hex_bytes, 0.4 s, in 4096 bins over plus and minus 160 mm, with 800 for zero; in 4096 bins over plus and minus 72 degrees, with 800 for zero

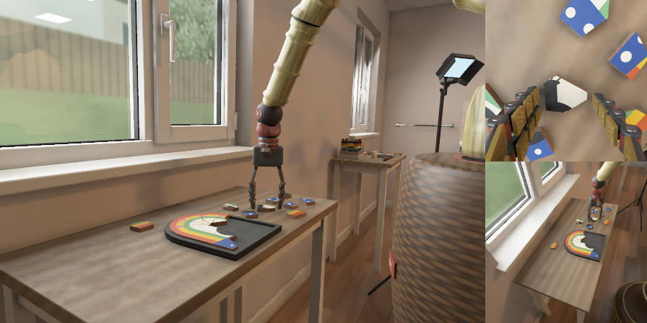R 81 259 1000, 0 100 0, 100 0 -9, 69. Camera 289, 0 13 99, 100 -2 0

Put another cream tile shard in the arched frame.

8017F78078008008009E2
